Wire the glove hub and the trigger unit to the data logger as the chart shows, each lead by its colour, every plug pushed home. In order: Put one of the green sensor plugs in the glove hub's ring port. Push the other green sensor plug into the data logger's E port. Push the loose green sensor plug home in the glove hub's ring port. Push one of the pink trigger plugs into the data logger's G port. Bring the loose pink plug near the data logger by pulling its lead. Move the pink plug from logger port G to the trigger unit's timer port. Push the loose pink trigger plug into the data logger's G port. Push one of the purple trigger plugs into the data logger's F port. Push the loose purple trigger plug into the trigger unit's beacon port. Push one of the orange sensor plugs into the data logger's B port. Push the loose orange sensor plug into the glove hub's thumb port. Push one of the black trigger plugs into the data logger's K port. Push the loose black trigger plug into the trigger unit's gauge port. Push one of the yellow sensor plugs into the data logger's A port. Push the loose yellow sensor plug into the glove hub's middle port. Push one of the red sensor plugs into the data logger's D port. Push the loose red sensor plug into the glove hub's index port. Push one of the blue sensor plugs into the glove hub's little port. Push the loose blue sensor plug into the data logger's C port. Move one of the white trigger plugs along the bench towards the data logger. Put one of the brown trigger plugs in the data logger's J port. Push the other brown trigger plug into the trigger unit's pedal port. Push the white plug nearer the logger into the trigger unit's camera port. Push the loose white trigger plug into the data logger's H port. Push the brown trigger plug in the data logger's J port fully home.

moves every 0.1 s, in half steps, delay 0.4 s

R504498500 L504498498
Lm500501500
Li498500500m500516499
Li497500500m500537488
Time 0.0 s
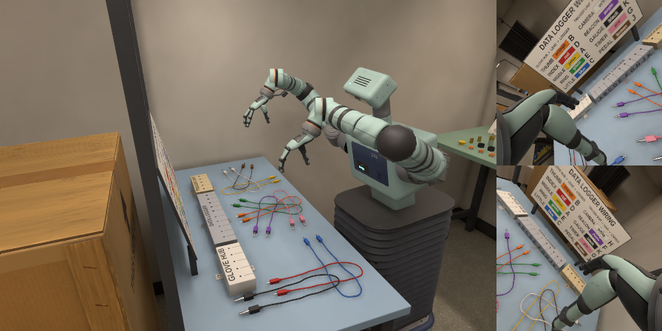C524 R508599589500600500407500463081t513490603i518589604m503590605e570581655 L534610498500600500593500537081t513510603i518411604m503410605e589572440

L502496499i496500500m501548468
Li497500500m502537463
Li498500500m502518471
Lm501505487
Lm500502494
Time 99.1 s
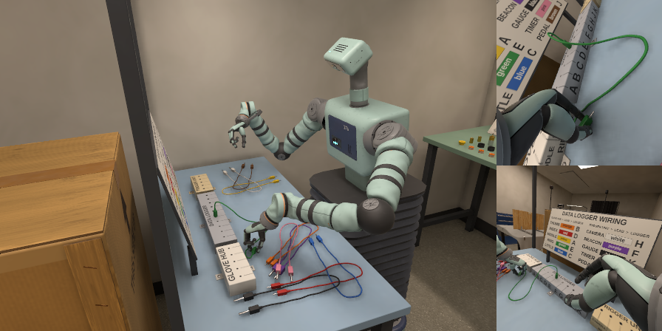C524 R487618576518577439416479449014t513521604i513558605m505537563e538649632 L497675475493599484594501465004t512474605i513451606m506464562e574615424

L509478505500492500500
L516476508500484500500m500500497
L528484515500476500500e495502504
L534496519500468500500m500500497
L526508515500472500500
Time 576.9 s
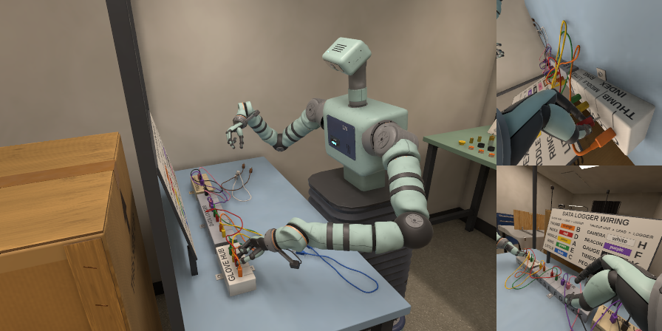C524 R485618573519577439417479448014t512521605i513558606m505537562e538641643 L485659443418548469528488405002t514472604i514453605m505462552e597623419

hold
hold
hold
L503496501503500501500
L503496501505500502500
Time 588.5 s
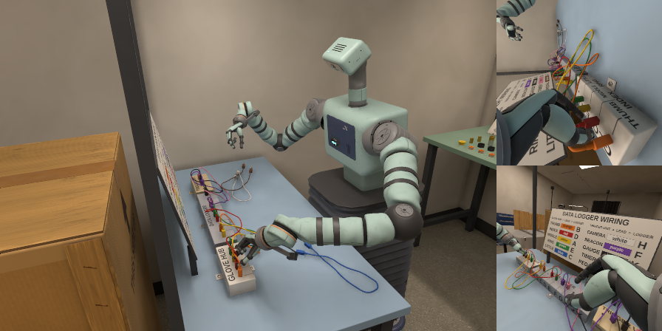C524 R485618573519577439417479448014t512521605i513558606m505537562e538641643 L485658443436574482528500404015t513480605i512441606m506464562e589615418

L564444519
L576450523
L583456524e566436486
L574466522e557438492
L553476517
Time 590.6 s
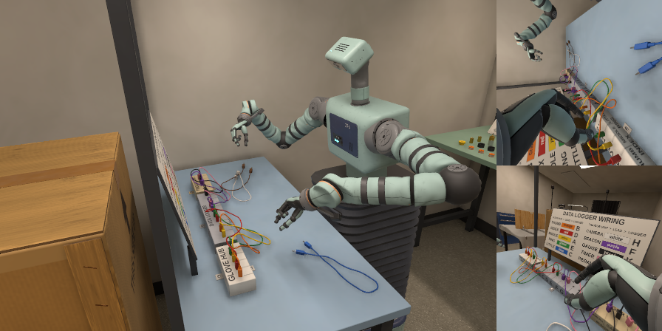C524 R493618586518577439417479449014t512521605i513558606m505537562e549641659 L521638464435574482527500404015t513480605i512441606m506464562e622590426

hold
hold
hold
hold
hold
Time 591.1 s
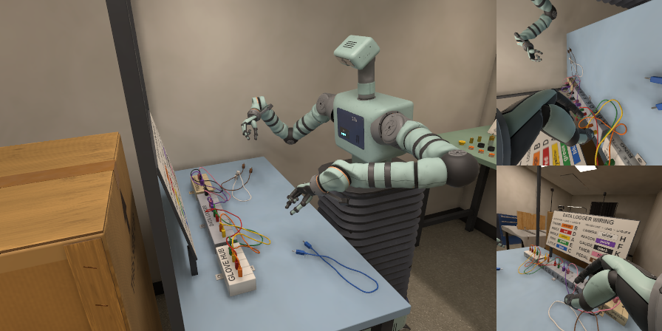C524 R500618596518577439416479449014t512521605i513558606m505537562e553641666 L527639474435574482527500404015t513480605i512441606m506464562e626591433

hold
hold
L503500497502492495500
L506502500503484490500
L511506500507472484500
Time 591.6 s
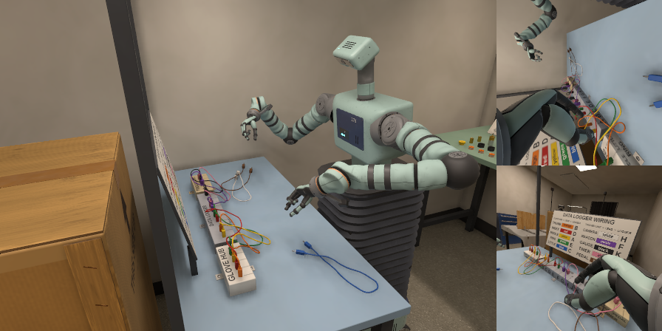C524 R500618597518577439417479449014t512521605i513558606m505537562e553641666 L527638474435574482527500404015t513480605i512441606m506464562e626591433

L511508495512460476500
L511512491516450472500
L511516491520444470500
L513516490525442472500
L515516489529442475500
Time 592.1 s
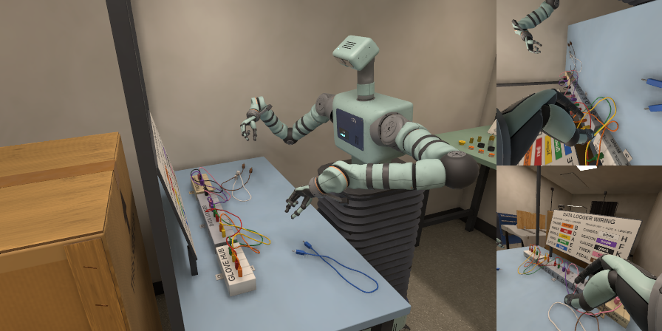C524 R500618596518577439417479449014t512521605i513558606m505537562e553641666 L528640473447581476543501410015t513480605i512441606m506464562e625589433

L515512489529442477500
L513508490531442481500
L511506491535442486500
L511506491537442489500
L513506490536442494500
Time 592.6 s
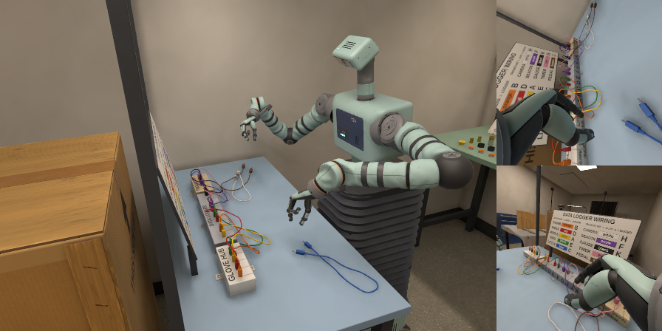C524 R500618596518577439416479449014t512521605i513558606m505537562e553641666 L532646470484596478583501444015t513480605i512441606m506464562e622590433

L514506492536442498500
L517506493538444502500
L516506491537444506500
L516506491536442509500
L518508492536442513500
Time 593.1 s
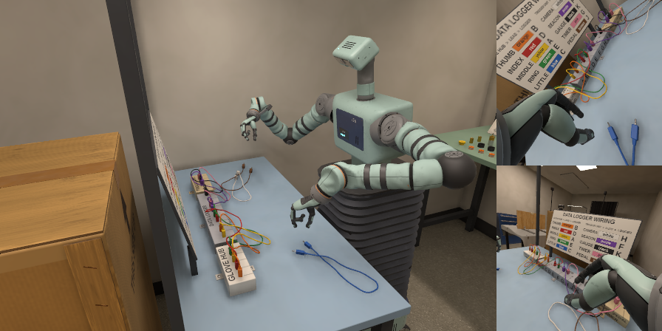C524 R500618596518577439416479449014t512521605i513558606m505537562e553641666 L536649468500600509600500498015t513480605i512441606m506464562e626589433

L521514493534442519500
L522522495530442520500
L523530497527442524500e544578508
L523534497525444529500e554616521
L522534495520448528500e559628534
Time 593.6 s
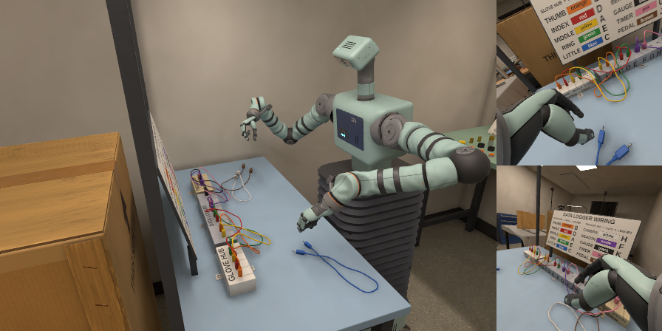C524 R500618596518577439417479449014t512521605i513558606m505537562e553641666 L540651466478590537586500551015t513480605i512441606m506464562e635588434

L520532496515454526500e558634552
L516524498510464520500e548618558
L511514500505478511500e532588552
L505506502502490506500
L501500502501496502500
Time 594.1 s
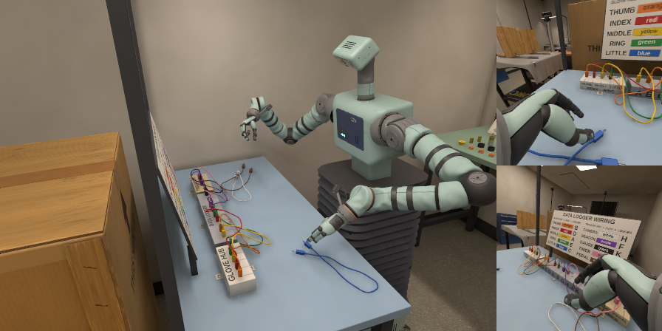C524 R500618596518577439417479449014t512521605i513558606m505537562e553641666 L544659465439571536550500587015t513480605i512441606m506464562e650616441

L500498500
hold
hold
hold
hold
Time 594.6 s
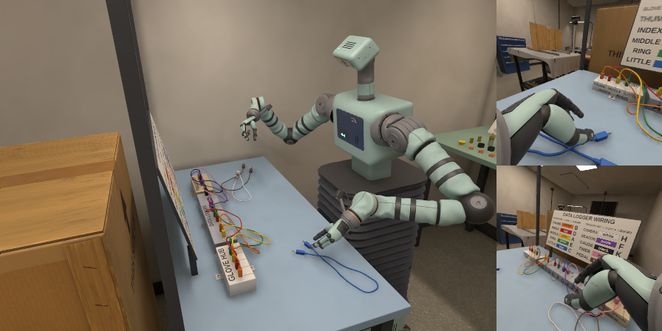C524 R500618596518577439416479449014t512521605i513558606m505537562e553641666 L545662464429564528537499593015t513480605i512441606m506464562e655628448

L495504504
L486512508
L477522514500502500500
L469528519
L471530518
L477530514498502501500
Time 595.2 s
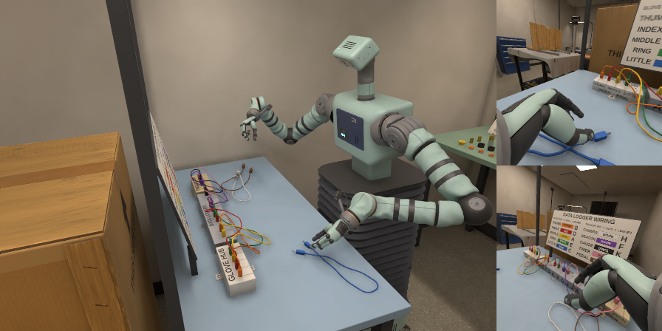C524 R500618596518577439416479449014t512521605i513558606m505537562e553641666 L544664465429564528537500593015t513480605i512441606m506464562e653630449

L488526507
L499520503e493508505
L503512501
L502508499
hold
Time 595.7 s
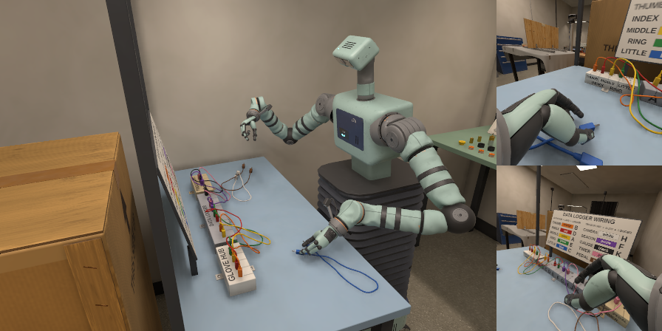C524 R500618596518577439416479449014t512521605i513558606m505537562e553641666 L537673469429564529538500592015t513480605i512441606m506464562e647640453

Li500501500
Li500501499
hold
Lt499496499i500506499
Lt499494500i500505500
hold
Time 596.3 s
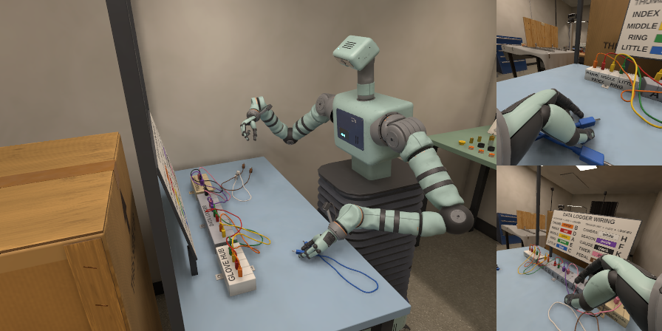C524 R500618596518577439416479449014t512521605i513558606m505537562e553641666 L537675469429564529538500592014t513479605i513443605m506464562e647640454

Li500504500
Lt499495500i500505500
Lt499495500
Lt499494500i501505500
Lt499498499i500501499
Lt500491497i502509497m500500499
Lt500484494i502516494m500500497
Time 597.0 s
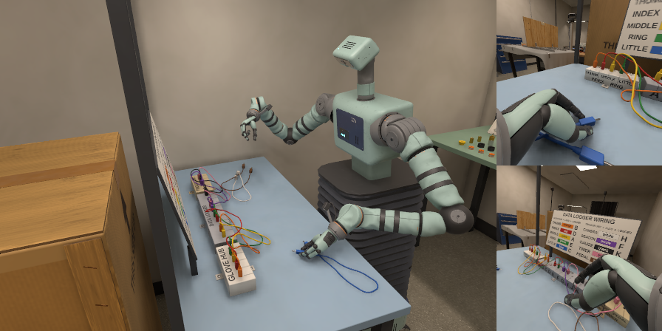C524 R500618597518577439416479449014t512521605i513558606m505537562e553641666 L537675469429564529538500592004t514473605i513449605m506464562e647640454

Lt500485495i502514495
L501490502t499491497i501508497m500500497
L501478502m500500497
L502464499t500491497
L500452500500502500500m500500497
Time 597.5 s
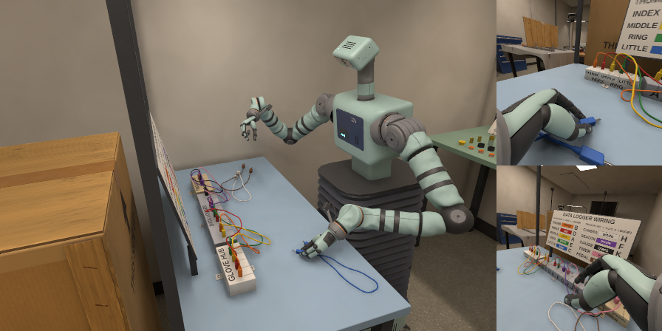C524 R500618596518577439416479449014t512521605i513558606m505537562e553641666 L537675469429564529538500592001t514471605i513451605m506463561e647640454

L496448506498510494500e482462466
L492450512494520485500t501490497i502510497m500500497e465444452
L483454518488532477500t501488496i502512496e449428445
L479458524482542471500t502486495i503514495m500500498e434416445
L479458528476546469500t502484494i503516494m500499498e429414454
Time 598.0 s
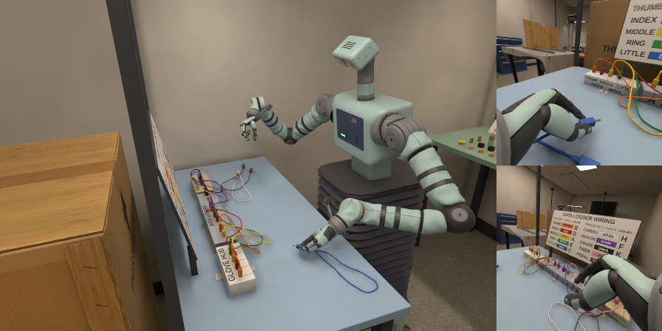C524 R500618596518577439417479449014t512521605i513558606m505537562e553641666 L537667469430565530540500592001t513471604i513451605m506463557e645635449

L477458529474548469500t503483493i503517492
L477458529472548473500t503481492i502519491
L480462530469550476500
L480468530467550479500
L480476530466548481500
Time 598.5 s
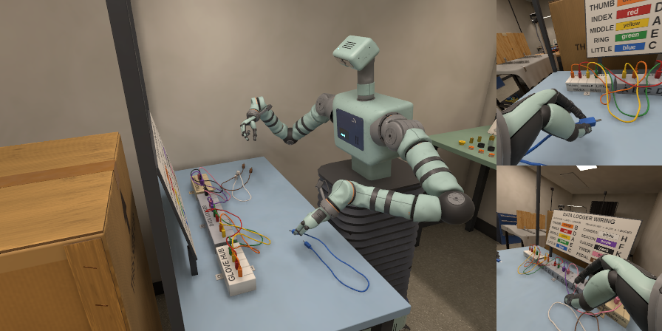C524 R500618596518577439416479449014t512521605i513558606m505537562e553641666 L532656475461584537569501573001t513470604i516451605m506463553e627615437

L482480529465548484500
L484480528463546489500
L486480529463546494500t502487495i502512495
L488482529462548496500t502492498i501507498
L487484527461548499500
